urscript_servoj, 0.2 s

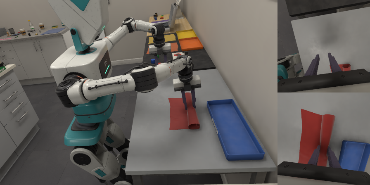R joints 100 9 -108 72 99 -75 -27, 548 -28 39, 10 -1 -99, 99 -3 10, 31. L joints 114 55 -104 111 -75 90 -37, 419 247 132, 0 0 -100, 100 -3 0, 38. Torso joints 335. Base. Camera 423 -885 672, -13 85 -51, 99 6 -15
servoj([1.7368, 0.1579, -1.8772, 1.2491, 1.7265, -1.3167, -0.4748]) # right
rq_move(193) # right
servoj([1.9937, 0.9516, -1.8220, 1.9419, -1.3105, 1.5730, -0.6410]) # left
rq_move(178) # left
set_torso([0.335])
set_base([0.000, 0.000, 0.0000])

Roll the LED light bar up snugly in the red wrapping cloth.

servoj([1.8205, 0.2158, -1.9640, 1.5596, 1.4518, -1.1717, -0.1473]) # right
rq_move(221) # right
